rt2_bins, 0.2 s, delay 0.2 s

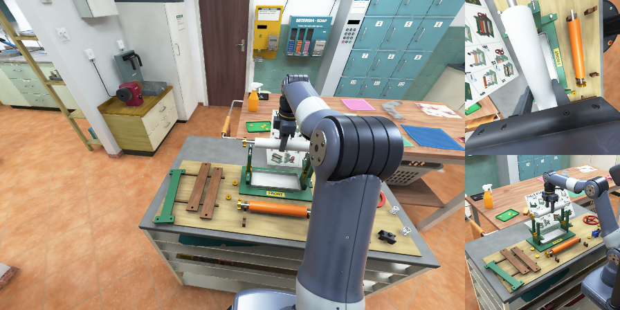R 589 50 239, 0 0 -100, -100 -1 0, 39. Base. Camera 25 165 662, 75 10 -66, 14 -99 0

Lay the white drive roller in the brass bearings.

0 128 128 115 128 128 128 186 128 128 128
